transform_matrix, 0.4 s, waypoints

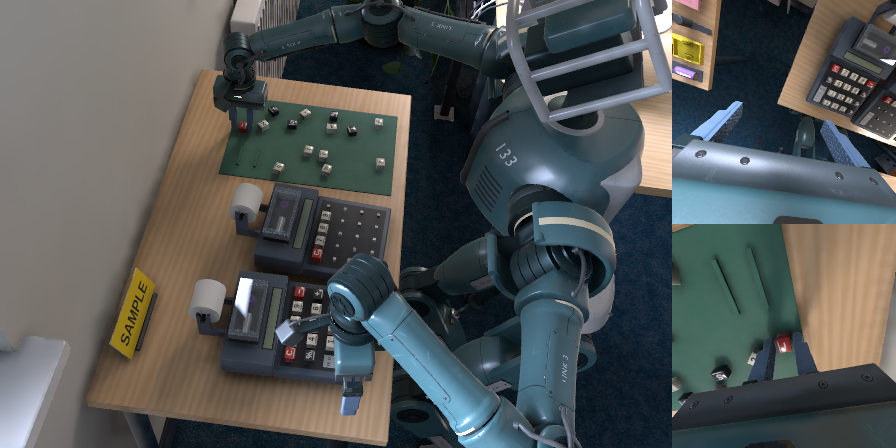R 620 -291 812, 0 -1 -100, 100 -2 0, 25. L 328 401 1066, 0 0 -100, 15 -99 0, 110. Base. Camera 353 848 1963, 2 -61 -79, -99 -11 7
right matrix: 0.016 1.000 -0.002 0.620 1.000 -0.016 -0.006 -0.291 -0.006 -0.002 -1.000 0.812; gripper: 0.025
left matrix: 0.989 0.149 -0.003 0.328 0.149 -0.989 -0.004 0.401 -0.003 0.003 -1.000 1.066; gripper: 0.110
base: 0.000 0.000 0.000

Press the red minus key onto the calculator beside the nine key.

right matrix: 0.024 1.000 -0.003 0.620 1.000 -0.024 -0.005 -0.291 -0.005 -0.003 -1.000 0.810; gripper: 0.009
